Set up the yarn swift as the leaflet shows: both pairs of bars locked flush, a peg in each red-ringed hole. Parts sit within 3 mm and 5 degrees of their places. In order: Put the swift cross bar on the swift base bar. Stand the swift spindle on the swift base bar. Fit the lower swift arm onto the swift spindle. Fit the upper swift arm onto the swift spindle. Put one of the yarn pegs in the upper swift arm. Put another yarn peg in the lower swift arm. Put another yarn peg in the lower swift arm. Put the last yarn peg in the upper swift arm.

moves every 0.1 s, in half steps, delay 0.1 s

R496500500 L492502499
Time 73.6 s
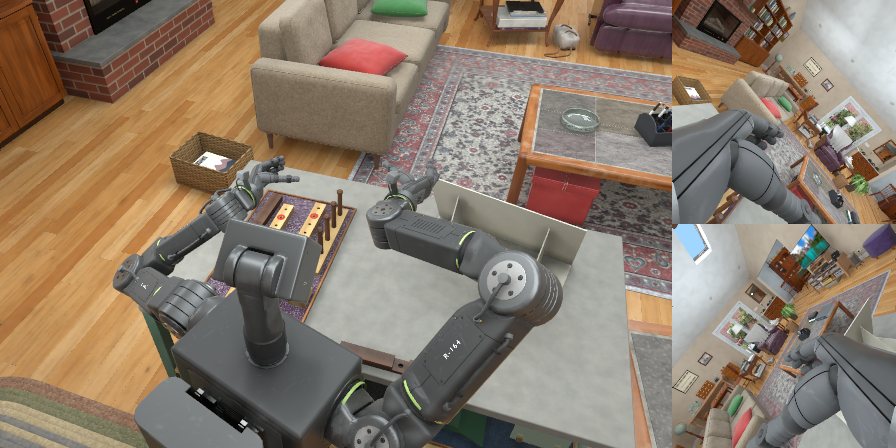C543 R537673475479501598597515520080t513490603i518589604m503590605r489590602l476588586e561651370 L470695501591506541542489410081t513510603i518411604m503411605r489410602l476412586e381739453

L497494512
L507482531
L513472544
L515468550
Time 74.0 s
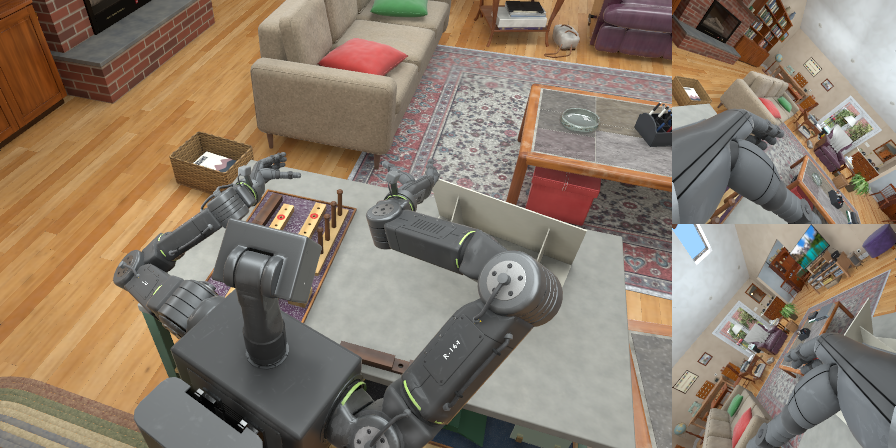C543 R537673475479501598597515520080t513490603i518589604m503590605r489590602l476588586e561651370 L471693504591506541542489410081t513510603i518411604m503411605r489410602l476412586e381737455

L510474537
L502484520
R494500497
hold
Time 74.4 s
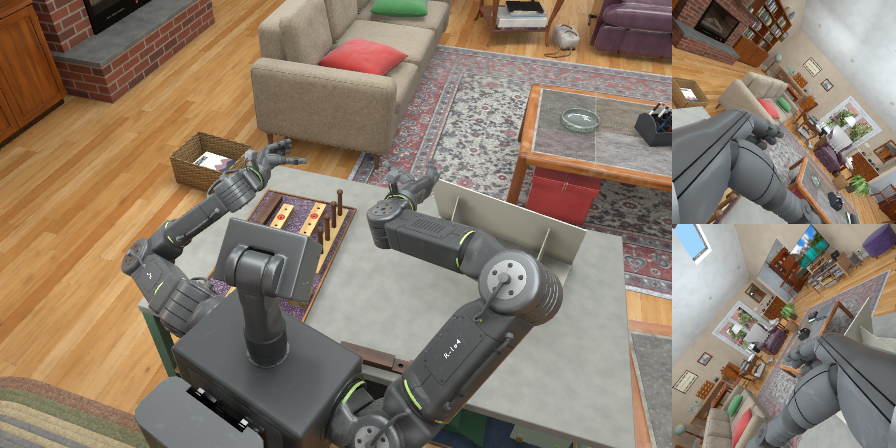C543 R537673475479501598597515520080t513490603i518589604m503590605r489590602l476588586e561651370 L474689510591507541542489410081t513510603i518411604m503411605r489410602l476412586e385733460

hold
hold
L494504501
R496498500 L494502501
R496488500e510498501 L494490499e515492510
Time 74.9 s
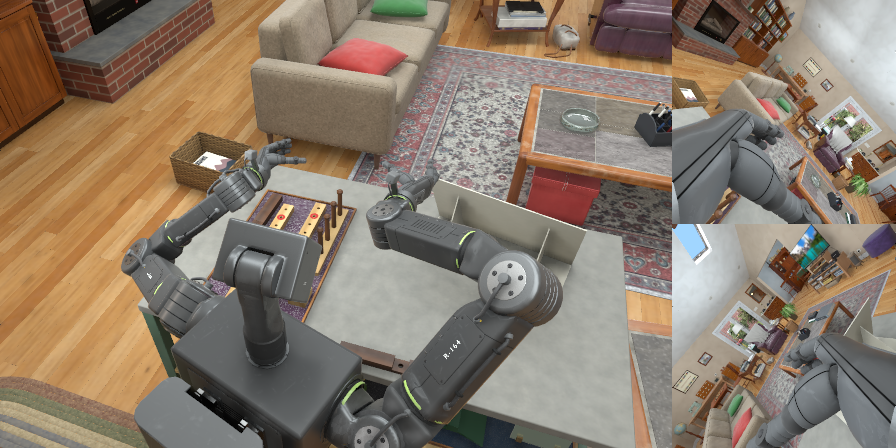C543 R537673475479501598597515520080t513490603i518589604m503590605r489590602l476588586e561651370 L474689510591506541542489410081t513510603i518411604m503411605r489410602l476412586e385733460

R496470500e510480501 L492474499e515474510
R496454498e510464501 L492456499e515458510
R494444497e508456499 L492448499e517450510
R494446497e510456501 L492448499e517450510
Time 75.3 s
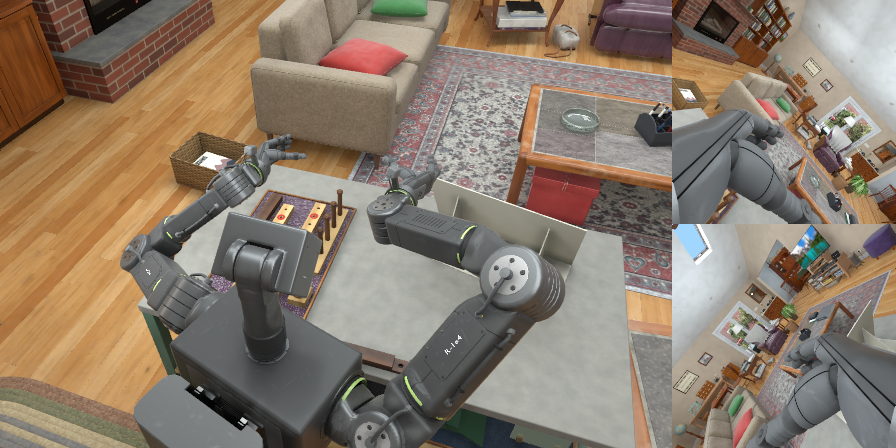C543 R537668475479501598597515520080t513490603i518589604m503590605r489590602l476588586e561644370 L474683510591506541542489410081t513510603i518411604m503411605r489410602l476412586e385727461

R494458499e510462503 L492460499e515458508
R496476500 L492478499
hold
hold
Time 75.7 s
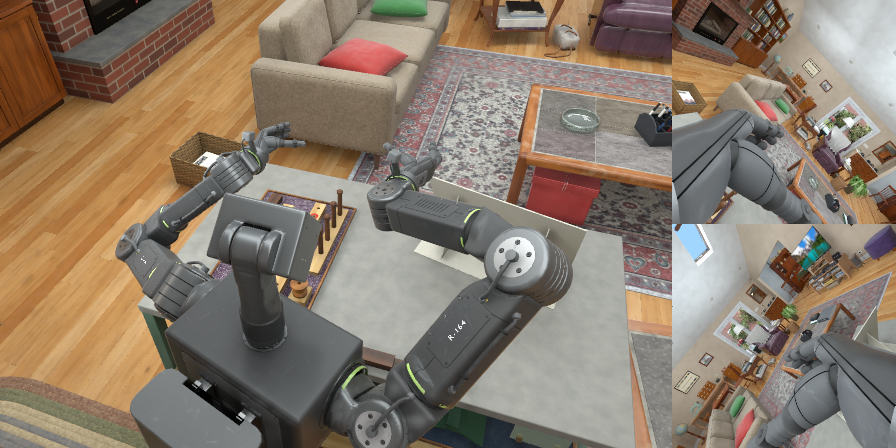C543 R537661475479501598597515520080t513490603i518589604m503590605r489590602l476588586e561639370 L474677510591506541542489410081t513510603i518411604m503411605r489410602l476412586e385721460

hold
B499501498
B496503493
B492507485
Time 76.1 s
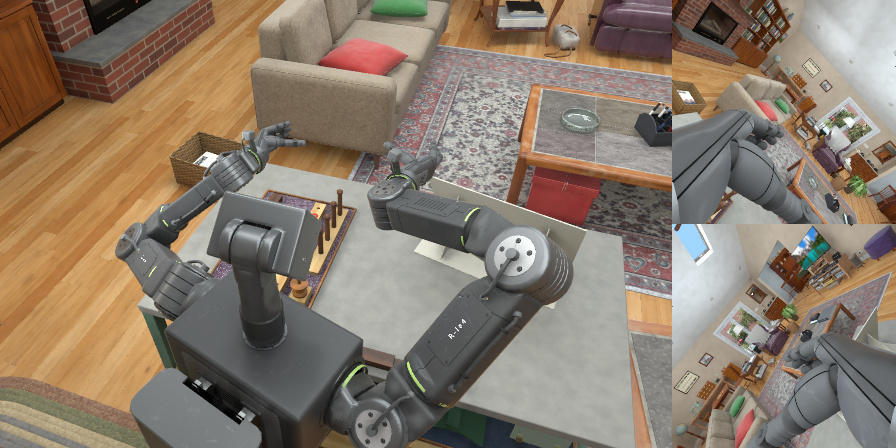C543 R537661475480501598597515520080t513490603i518589604m503590605r489590602l476588586e561638370 L474677510591507541541489410081t513510603i518411604m503411605r489410602l476412586e385721460

B487512476
B483516468
B479520461
B475523454
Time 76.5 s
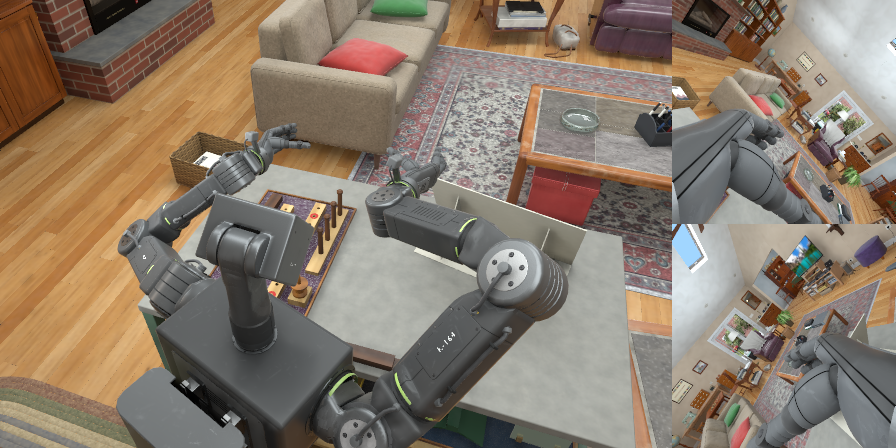C543 R538661467487501599598515512080t513490603i518589604m503590605r489590602l476588586e552638358 L478676507594506534534489407081t513510603i518411604m503411605r489410602l476412586e385721465

B471527446
B468530440
B466534435
L487508511 B463536429
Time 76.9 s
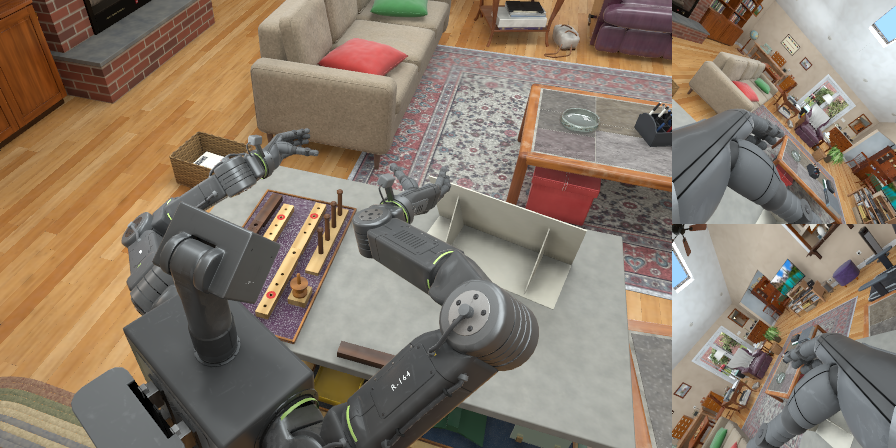C543 R538661449503501600599515496080t513490603i518589604m503590605r489590602l476588586e533638341 L485676498598506518519489402081t513510603i518411604m503411605r489410602l476412586e387721473

B461539424
B459541420
R495500487 B458545416
B457544416
